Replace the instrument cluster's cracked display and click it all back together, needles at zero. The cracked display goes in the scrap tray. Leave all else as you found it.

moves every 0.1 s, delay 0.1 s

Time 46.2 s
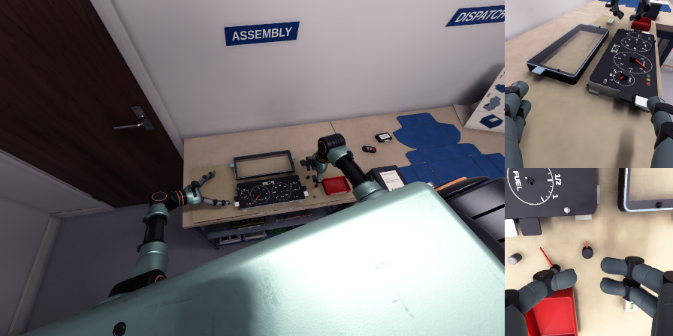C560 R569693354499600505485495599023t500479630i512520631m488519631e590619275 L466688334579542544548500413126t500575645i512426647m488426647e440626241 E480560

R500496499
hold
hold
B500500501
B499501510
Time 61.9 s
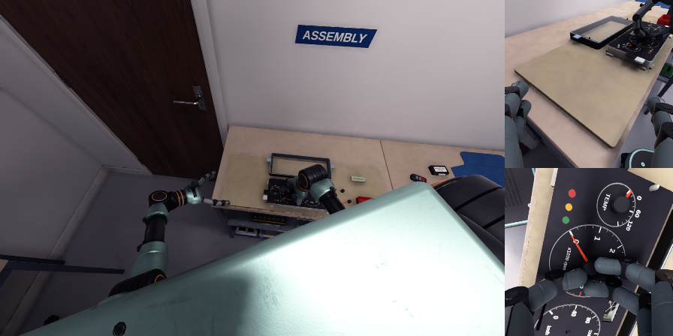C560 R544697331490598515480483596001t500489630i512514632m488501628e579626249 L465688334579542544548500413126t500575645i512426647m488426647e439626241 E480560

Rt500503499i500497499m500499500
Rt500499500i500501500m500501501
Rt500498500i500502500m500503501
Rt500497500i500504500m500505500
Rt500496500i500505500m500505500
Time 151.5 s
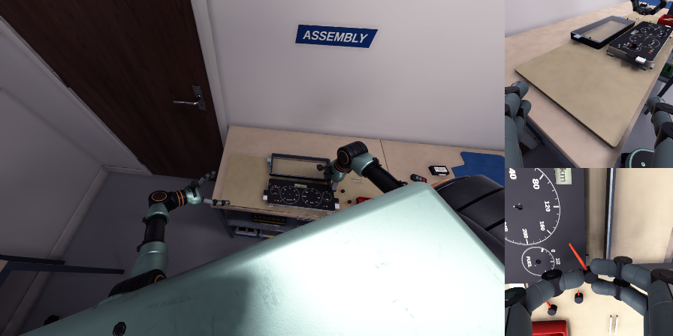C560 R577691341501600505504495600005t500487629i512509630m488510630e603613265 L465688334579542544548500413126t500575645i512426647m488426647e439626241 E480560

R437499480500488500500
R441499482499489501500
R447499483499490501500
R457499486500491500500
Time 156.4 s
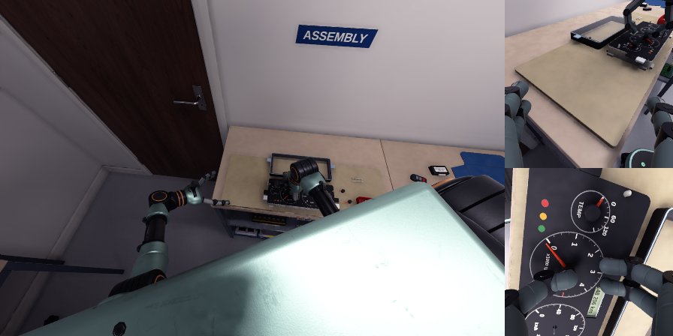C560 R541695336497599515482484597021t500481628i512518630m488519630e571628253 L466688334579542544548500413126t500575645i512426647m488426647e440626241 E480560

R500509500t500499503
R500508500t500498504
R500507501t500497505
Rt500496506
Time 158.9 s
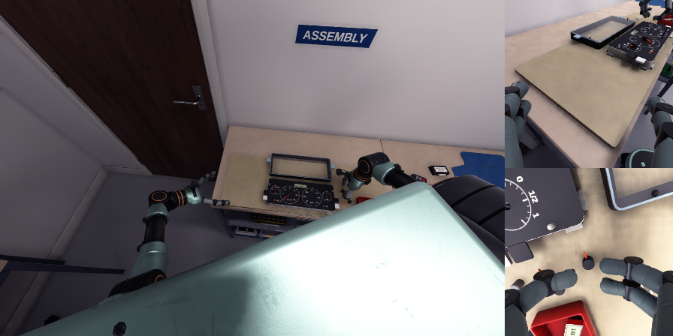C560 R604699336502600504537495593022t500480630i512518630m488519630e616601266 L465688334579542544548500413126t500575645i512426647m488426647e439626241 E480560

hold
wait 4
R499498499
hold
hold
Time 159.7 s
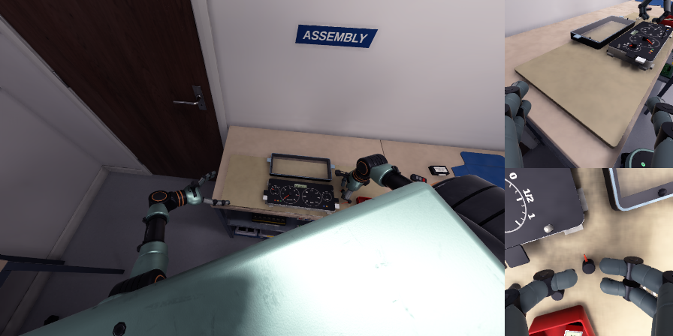C560 R604700337502600505536495593022t500480630i512518630m488519630e614602265 L465688334579542544548500413126t500575645i512426647m488426647e440626241 E480560

hold
R500504498t500505500i500495500m500495500
R500509498
R499509498m500495500
R499507498t500503500i500495500m500495500
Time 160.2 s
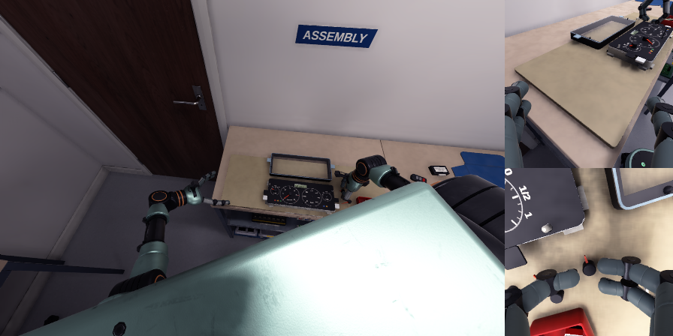C560 R604703336502600504536495593014t500484630i512515630m488515630e612605265 L465688334579542544548500413126t500575645i512426647m488426647e439626241 E480560

R499504499t500503500i500495500m500495500
R500502499t500503500i500495500m500495500
Rt500504500i500495500m500495500
Rt500500499i500500499m500500499
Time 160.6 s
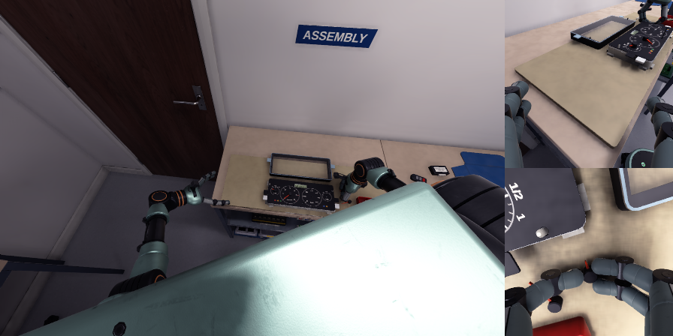C560 R604705336502600505536495593006t500486630i512510631m488510631e611606265 L465688334579542544548500413126t500575645i512426647m488426647e440626241 E480560

Rt500502498i500499499m500499499
hold
Ri500498499m500498499
hold
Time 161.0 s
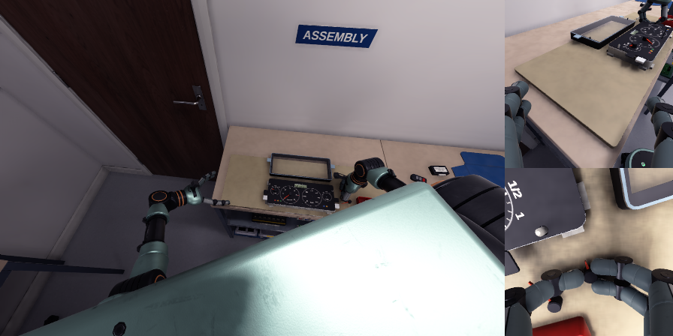C560 R604705336502600505536495593006t500487629i512510630m488510630e611606265 L465688334579542544548500413126t500575645i512426647m488426647e440626241 E480560

R499498499
R499493499
R500487499
R500481499
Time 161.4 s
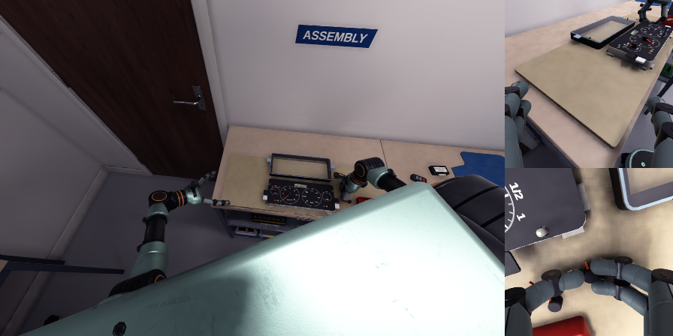C560 R604703336502600505536495593006t500487629i512510630m488510630e613604265 L465688334579542544548500413126t500575645i512426647m488426647e440626241 E480560

R497476498501502500500
R488476493500507500500
R476478489500513500500
R463485484500521500500
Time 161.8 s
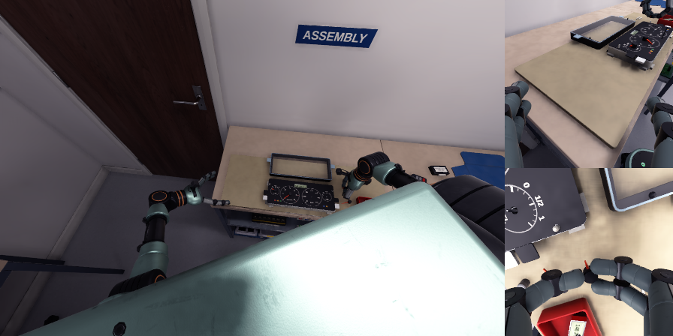C560 R600694335503600505543495590006t500487629i512510630m488510630e619597264 L465688334579542544548500413126t500575645i512426647m488426647e439626241 E480560

R456492481500526500500
R461498483500523500500
R472503488500516500500
R485507493499509501500
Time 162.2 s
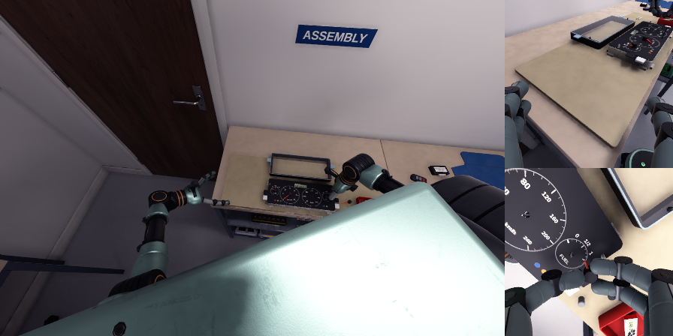C560 R584691328504600504570494571005t500487629i512510630m488509630e612605258 L465688334579542544548500413126t500575645i512426647m488426647e440626241 E480560

R495508497
R500505499500500500500
hold
hold
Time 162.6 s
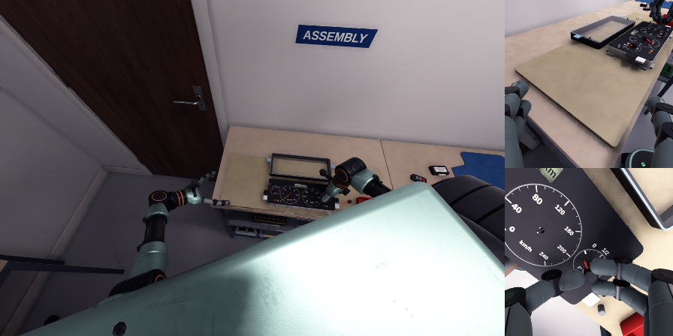C560 R582694327504600503573495568005t500487629i512510630m488509630e610608257 L465688334579542544548500413126t500575645i512426647m488426647e439626241 E480560

hold
R500500499500502500500
R500501499501504500500
R500502499501504501500
R499503498
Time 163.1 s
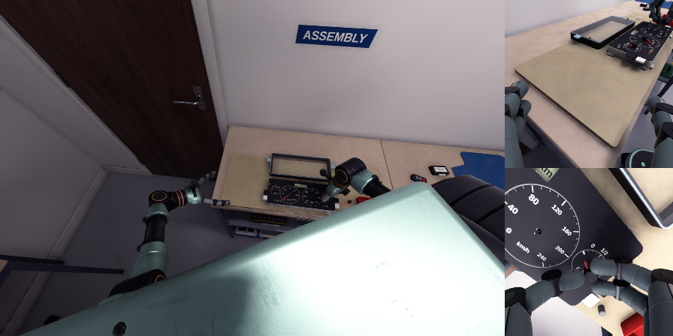C560 R582695327504600504576495565005t500487629i512510630m488509630e610608257 L466688334579542544548500413126t500575645i512426647m488426647e440626241 E480560

R499503499
R499502499
R500503498
R500498499
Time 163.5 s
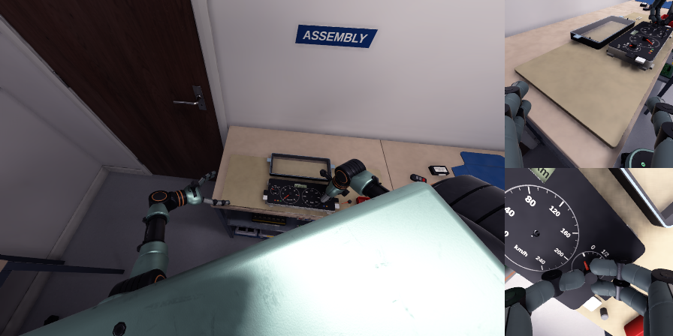C560 R582696327503600504576495564005t500487629i512509630m488509630e609609257 L466688334579542544548500413126t500575645i512426647m488426647e440626241 E480560

hold
hold
hold
hold
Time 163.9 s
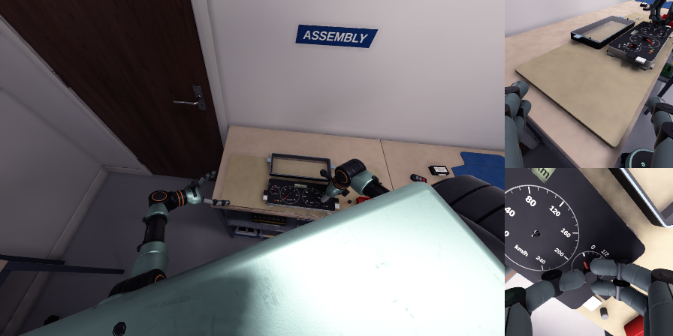C560 R582696327503600504576495564005t500487629i512509630m488509630e609608257 L465688334579542544548500413126t500575645i512426647m488426647e440626241 E480560

hold
R500499499500501500500
R500500498500503499500
R500500498500504499500
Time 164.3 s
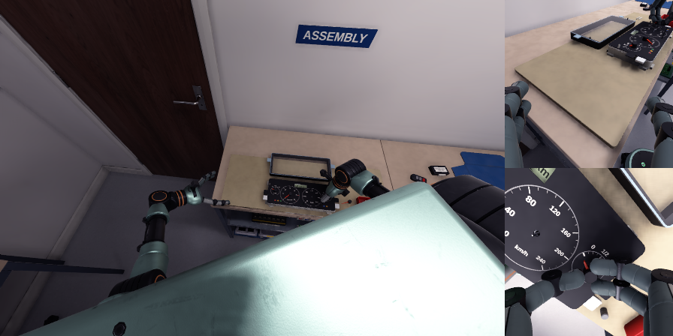C560 R582696327503600503577495564005t500487629i512509630m488509630e609609257 L466688334579542544548500413126t500575645i512426647m488426647e440626241 E480560

R500500499
R500501499t500501500
R500502498
R500502499
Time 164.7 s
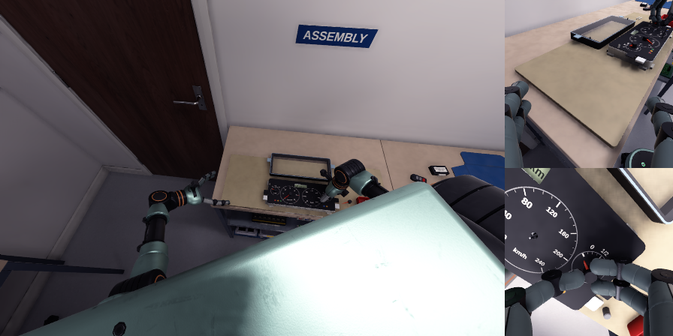C560 R582697327504600503579495561005t500487629i512509630m488509630e608609257 L466688334579542544548500413126t500575645i512426647m488426647e440626241 E480560

R500502499t500501500
hold
hold
R501500500501498500500i500498499
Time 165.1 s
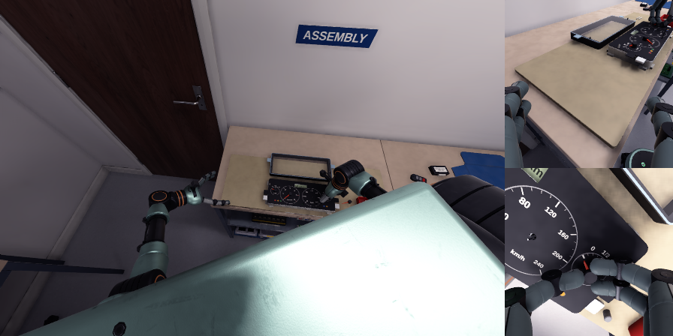C560 R582697327504600503579495561005t500487629i512509630m488509630e608610257 L466688334579542544548500413126t500575645i512426647m488426647e440626241 E480560

R502500501501496500500m500498499
R502500500500497500500
Rt500502500
hold
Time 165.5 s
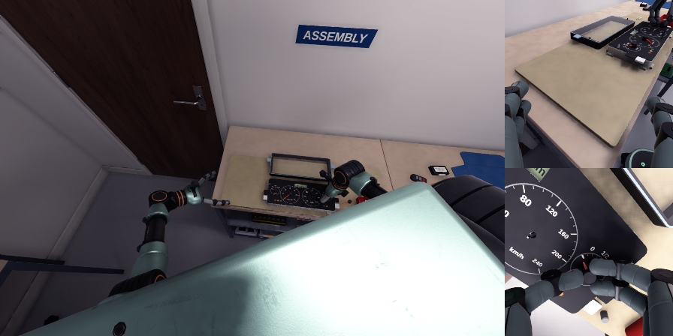C560 R582697328504600504576495564005t500486629i512509630m488508630e608610257 L466688334579542544548500413126t500575645i512426647m488426647e440626241 E480560

hold
R500499499
hold
hold
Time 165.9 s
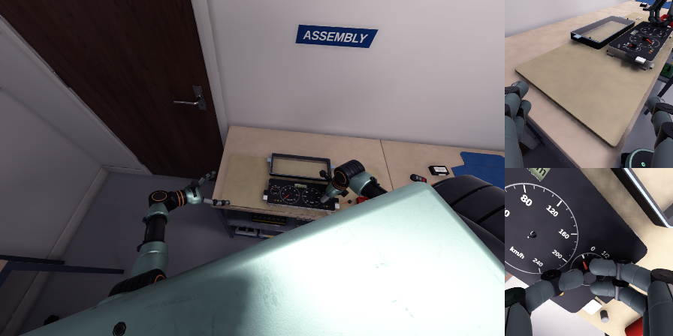C560 R582697328504600504576495564005t500487629i512509630m488508630e608610257 L466688334579542544548500413126t500575645i512426647m488426647e440626241 E480560

hold
Rt500501500i500499500m500499500
Rt500501500i500499500m500499500
Rt500499500i500501500m500501500
Rt500497500i500503500m500503500
Rt500496500i500504500m500504500
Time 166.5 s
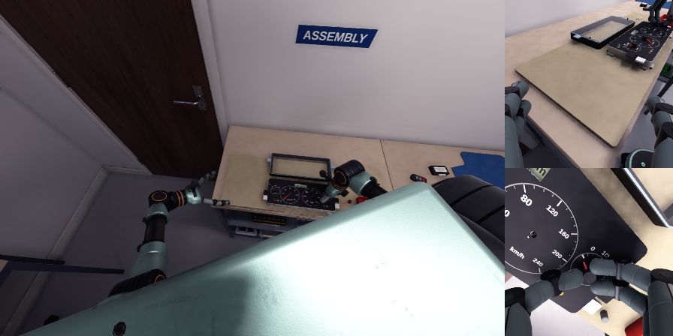C560 R582697328504600504576495564007t500485629i512510630m488509630e608610257 L466688334579542544548500413126t500575645i512426647m488426647e440626241 E480560

Rt500493500i500508500m500509500
Rt500494500i500508500
Rt500498500
Ri500503501m500503501
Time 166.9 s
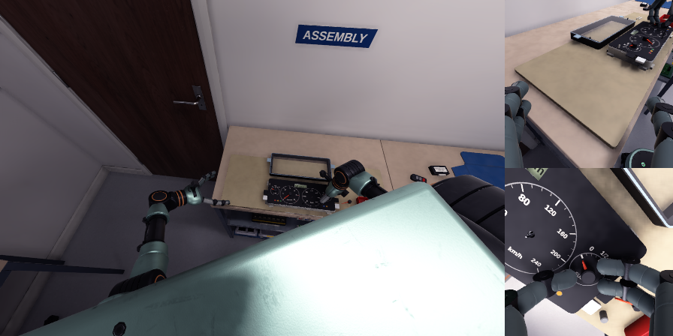C560 R582698327504600504576495564022t500479629i512518630m488517630e608610257 L465688334579542544548500413126t500575645i512426647m488426647e440626241 E480560

hold
R500499499
hold
R501499500
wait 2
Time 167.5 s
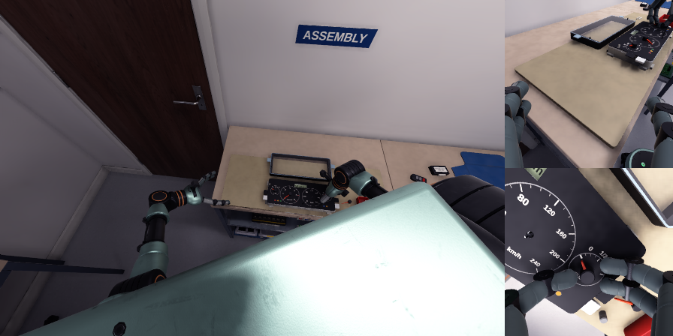C560 R583698328504600504576495564022t500480630i512519631m488518631e608609257 L465688334579542544548500413126t500575645i512426647m488426647e440626241 E480560

hold
R500492499
R501485500501499499500
R504486503503500496500
R508492506505500494500
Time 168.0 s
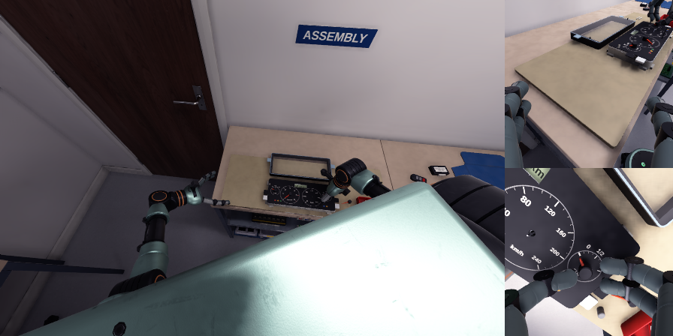C560 R583694328505600505576493565022t500480630i512519631m488518631e611607257 L466688334579542544548500413126t500575645i512426647m488426647e440626241 E480560

R507498506505500495500
R504502504503500496500
R501503501
R500503499
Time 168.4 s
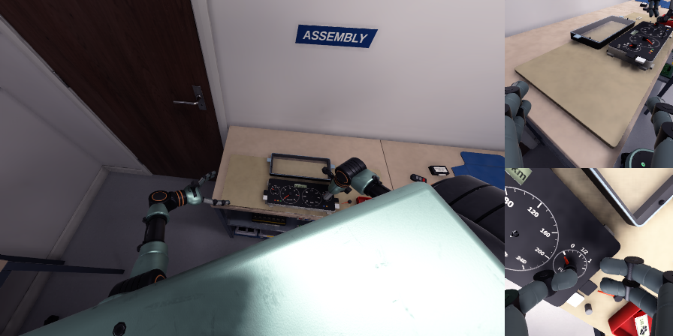C560 R586694331512599510575484564022t500480630i512519631m488518631e609608257 L465688334579542544548500413126t500575645i512426647m488426647e440626241 E480560

R500505499
R500507499
R500508499
R501508499t500497503
